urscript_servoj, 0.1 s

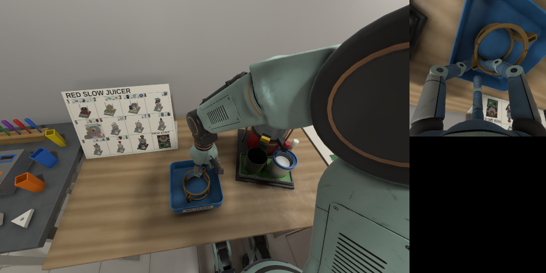R joints -24 10 119 -4 41 -59, 347 166 93, -2 3 -100, 9 100 2, 28, tips 0 -22 146, 19 11 146, -19 11 146. Torso joints 160. Base. Head -8 51. Camera 57 200 644, 62 -9 -78, -14 -99 0
servoj([-0.4140, 0.1798, 2.0765, -0.0738, 0.7106, -1.0217])
rq_move(205)
set_thumb([0.000, -0.022, 0.146])
set_index([0.019, 0.011, 0.146])
set_middle([-0.019, 0.011, 0.146])
set_torso([0.160])
set_base([0.000, 0.000, 0.0000])
set_head([-0.1388, 0.8901])

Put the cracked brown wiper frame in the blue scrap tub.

servoj([-0.4205, 0.0781, 2.0891, -0.0682, 0.8006, -1.0235])
set_index([0.018, 0.011, 0.146])
set_base([0.000, 0.000, 0.0002])
set_head([-0.1361, 0.8901])
